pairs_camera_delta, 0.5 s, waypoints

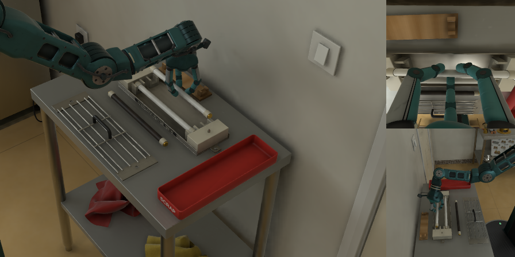R -37 -117 1828, -4 73 68, 16 68 -72, 24, tips 0 -23 154, 19 11 153, -15 8 158. Base. Camera 1228, 4 -73 -68

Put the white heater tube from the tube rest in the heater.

position x=+2 y=+14 z=+6 rotation rx=-2.6 ry=+1.6 rz=-1.5 grip=-15 thumb thumb_x=+0 thumb_y=+2 thumb_z=-1 index index_x=-1 index_y=-1 index_z=+0 middle middle_x=+11 middle_y=-6 middle_z=-5 | base forward=+0 left=+0 turn_left=+0.0
